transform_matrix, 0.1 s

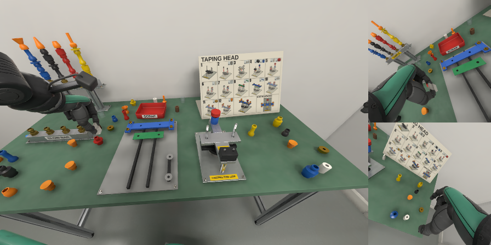R 458 -378 217, -1 0 -100, 98 18 -1, 53, tips 15 0 124, 15 93 125, 6 44 74, -10 40 66, -22 39 60. L 381 358 153, 0 1 -100, -89 -45 0, 5, tips 15 -33 124, 16 -61 125, 7 -45 63, -10 -43 56, -22 -42 51. Base. Head 12 31. Camera 164 19 405, 74 18 -65, 20 -98 -4
right matrix: -0.175 0.985 -0.005 0.458 0.985 0.175 -0.005 -0.378 -0.004 -0.006 -1.000 0.217; gripper: 0.053; thumb: 0.015 0.000 0.124; index: 0.015 0.093 0.125; middle: 0.006 0.044 0.074; ring: -0.010 0.040 0.066; little: -0.022 0.039 0.060
left matrix: 0.455 -0.891 -0.003 0.381 -0.891 -0.455 0.012 0.358 -0.012 -0.003 -1.000 0.153; gripper: 0.005; thumb: 0.015 -0.033 0.124; index: 0.016 -0.061 0.125; middle: 0.007 -0.045 0.063; ring: -0.010 -0.043 0.056; little: -0.022 -0.042 0.051
base: 0.000 0.000 0.000
head: 0.208 0.540

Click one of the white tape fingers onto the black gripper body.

right matrix: -0.175 0.984 -0.005 0.459 0.985 0.175 -0.004 -0.378 -0.003 -0.006 -1.000 0.216; little: -0.021 0.039 0.059
left matrix: 0.431 -0.902 -0.001 0.391 -0.902 -0.431 0.004 0.303 -0.004 -0.001 -1.000 0.162; gripper: 0.000; thumb: 0.021 -0.066 0.109; index: 0.022 -0.029 0.109; little: -0.021 -0.041 0.052
